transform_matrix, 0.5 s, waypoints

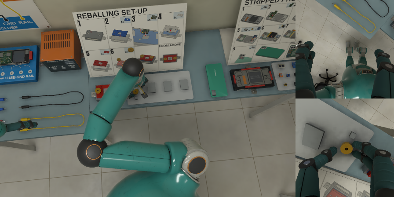R 453 -241 23, 1 0 -100, 0 100 0, 32, tips 0 -25 146, 12 24 147, -12 24 146. L 469 194 274, 0 0 -100, 0 -100 0, 126, tips 0 75 145, 12 -74 147, -12 -74 147. Base. Camera 162 -96 987, 23 -16 -96, -58 -81 0
right matrix: -1.000 -0.005 0.009 0.453 -0.005 1.000 0.005 -0.241 -0.009 0.005 -1.000 0.023; gripper: 0.032; thumb: 0.000 -0.025 0.146; index: 0.012 0.024 0.147; middle: -0.012 0.024 0.146
left matrix: 1.000 0.001 0.000 0.469 0.001 -1.000 -0.001 0.194 0.000 0.001 -1.000 0.274; gripper: 0.126; thumb: 0.000 0.075 0.145; index: 0.012 -0.074 0.147; middle: -0.012 -0.074 0.147
base: 0.000 0.000 0.000

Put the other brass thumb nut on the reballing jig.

right matrix: -1.000 -0.005 0.010 0.450 -0.005 1.000 0.005 -0.239 -0.010 0.005 -1.000 0.024; gripper: 0.030; thumb: 0.000 -0.023 0.146; index: 0.012 0.022 0.147; middle: -0.012 0.023 0.146
left matrix: 1.000 0.001 0.000 0.468 0.001 -1.000 -0.001 0.194 0.000 0.001 -1.000 0.274
